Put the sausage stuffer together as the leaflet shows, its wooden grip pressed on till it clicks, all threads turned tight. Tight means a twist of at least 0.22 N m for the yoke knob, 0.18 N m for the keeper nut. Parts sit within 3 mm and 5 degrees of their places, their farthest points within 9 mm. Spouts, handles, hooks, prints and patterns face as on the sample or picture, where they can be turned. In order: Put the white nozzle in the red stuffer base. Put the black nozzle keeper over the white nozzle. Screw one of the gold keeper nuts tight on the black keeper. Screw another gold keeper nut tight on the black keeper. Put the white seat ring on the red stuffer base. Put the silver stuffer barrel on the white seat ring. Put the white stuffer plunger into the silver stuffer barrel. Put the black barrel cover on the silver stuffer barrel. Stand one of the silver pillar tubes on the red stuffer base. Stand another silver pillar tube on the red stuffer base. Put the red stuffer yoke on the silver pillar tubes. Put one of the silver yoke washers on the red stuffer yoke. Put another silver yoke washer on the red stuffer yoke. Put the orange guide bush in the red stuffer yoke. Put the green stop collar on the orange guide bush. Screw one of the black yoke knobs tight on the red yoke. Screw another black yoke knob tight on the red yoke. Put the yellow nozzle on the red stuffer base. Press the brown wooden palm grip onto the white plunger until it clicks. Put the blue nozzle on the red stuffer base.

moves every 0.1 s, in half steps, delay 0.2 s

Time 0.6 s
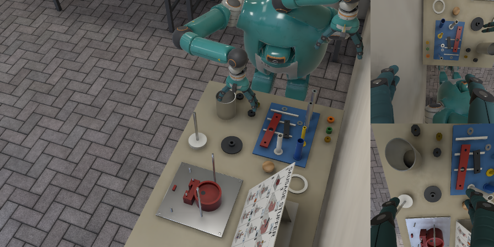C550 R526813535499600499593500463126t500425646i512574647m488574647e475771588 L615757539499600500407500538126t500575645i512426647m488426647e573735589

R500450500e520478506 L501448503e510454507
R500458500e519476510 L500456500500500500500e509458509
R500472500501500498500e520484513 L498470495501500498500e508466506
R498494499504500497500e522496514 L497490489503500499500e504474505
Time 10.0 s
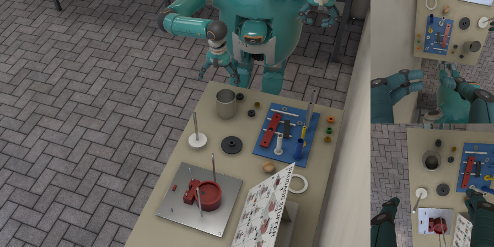C550 R509790545499600500596501473126t500425646i512574647m488574647e461755596 L597743557500600501404499528030t500524630i512477631m488477631e553719606

B487469522
B486467524
B486465526
B485464527
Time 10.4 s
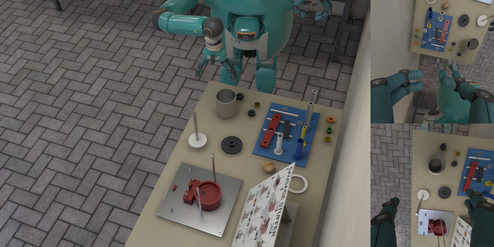C550 R505789550499600500598501478126t500425646i512574647m488574647e454755599 L593743568499600501402499522030t500524630i512477631m488477631e546719614

B485463527
B484462527
B484462527
B485463527
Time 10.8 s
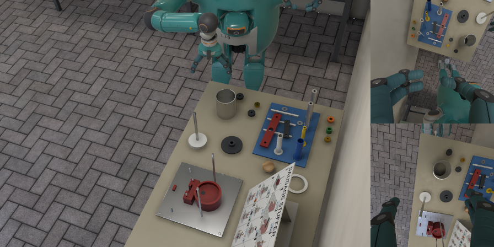C550 R501789557499600500599501486126t500425646i512574647m488574647e446755601 L586743582499600501401499514030t500524630i512477631m488477631e536719623

B486464526
B486466525
B486468524
B487470522
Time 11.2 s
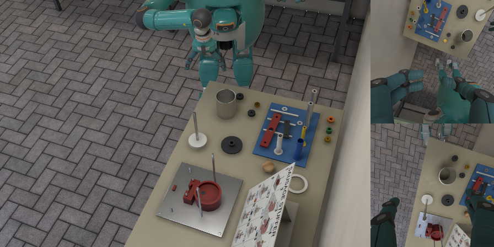C550 R495789563499600500600501495126t500425646i512574647m488574647e437755603 L579743595499600501400499506030t500524630i512477631m488477631e525719632

B489473519
B490477517
B492480515
B493484512
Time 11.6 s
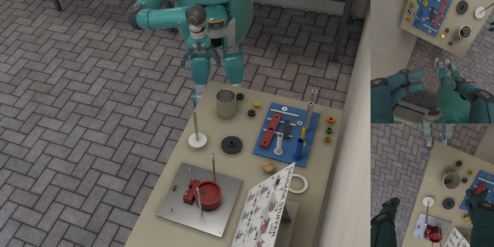C550 R491789568499600500600501501126t500425646i512574647m488574647e430755604 L571742606499600501400499499030t500524630i512477631m488477631e516719639

B495488509
B497492505
B499496502
B500498501
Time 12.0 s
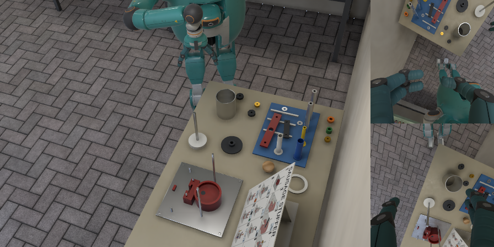C550 R488789571499600500600501505126t500425646i512574647m488574647e426755604 L567743611499600501400499495030t500524630i512477631m488477631e510719643

B502497501
B505493502
B507488504
B508484505
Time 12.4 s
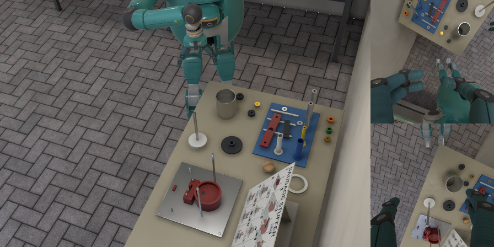C550 R488789570499600500600501506126t500425646i512574647m488574647e425755603 L567743611499600501400499494030t500524630i512477631m488477631e509719643

B510481505
B512478506
B514475507
B516472508
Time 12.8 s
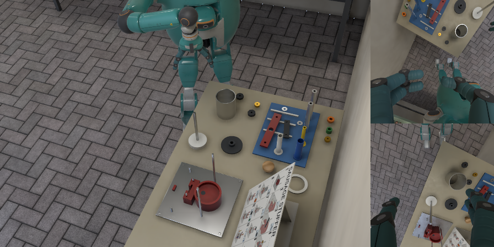C550 R483789566499600500600501507126t500425646i512574647m488574647e420755598 L561743608499600501400499493030t500524630i512477631m488477631e504719639

B517470508
B518468509
B519467510
B520465510
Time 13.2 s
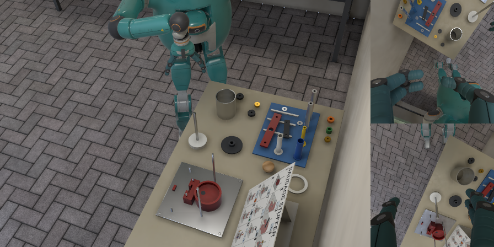C550 R474789558499600500600501509126t500425646i512574647m488574647e411755589 L552743602499600501400499491030t500524630i512477631m488477631e493719631

B521464510
B522463510
B522462511
B522462511
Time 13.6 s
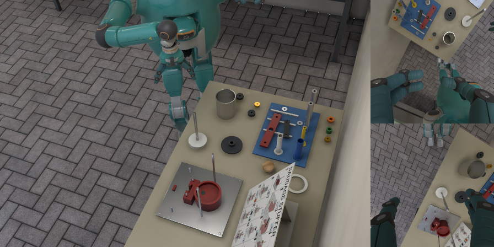C550 R464789548499600500599501512126t500425646i512574647m488574647e399755577 L540743594499600501401499488030t500524630i512477631m488477631e481719622

B522462511
B521462511
B521463510
B520465510
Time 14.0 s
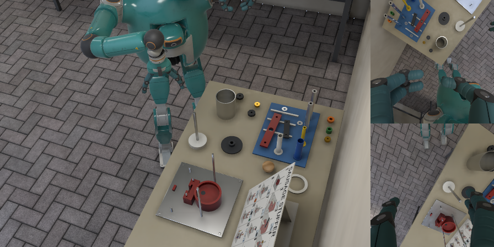C550 R453789536499600500599501516126t500425646i512574647m488574647e387755563 L527743585499600501401499484030t500524630i512477631m488477631e467719610

B519466510
B518468509
B517470508
B516473508
